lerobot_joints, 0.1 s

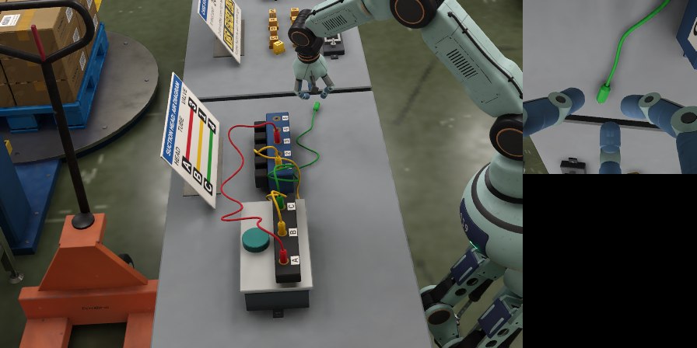R joints 48 33 86 -12 49 -2, 338 -475 116, -11 -26 -96, 80 -60 7, 28, tips 0 -32 146, 16 10 146, -13 8 147. Torso joints 271. Base. Camera 751 1121 1266, -11 -74 -66, -97 21 -7
{"j1.pos": 47.6, "j2.pos": 33.1, "j3.pos": 86.3, "j4.pos": -11.9, "j5.pos": 49.2, "j6.pos": -1.9, "grip.pos": 20, "thumb_x.pos": 0.0, "thumb_y.pos": -32.0, "thumb_z.pos": 146.4, "index_x.pos": 16.3, "index_y.pos": 9.7, "index_z.pos": 146.3, "middle_x.pos": -13.2, "middle_y.pos": 7.9, "middle_z.pos": 146.8, "t1.pos": 271.2, "forward.pos": 0.0, "left.pos": 0.0, "turn_left.pos": 0.0}

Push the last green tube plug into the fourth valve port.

{"j1.pos": 46.3, "j2.pos": 37.5, "j3.pos": 83.7, "j4.pos": -22.8, "j5.pos": 49.5, "j6.pos": 1.0, "grip.pos": 20, "thumb_x.pos": 0.0, "thumb_y.pos": -31.8, "thumb_z.pos": 146.4, "index_x.pos": 16.2, "index_y.pos": 9.6, "index_z.pos": 146.4, "middle_x.pos": -13.0, "middle_y.pos": 8.2, "middle_z.pos": 147.0, "t1.pos": 271.2, "forward.pos": 0.0, "left.pos": 0.1, "turn_left.pos": 0.0}
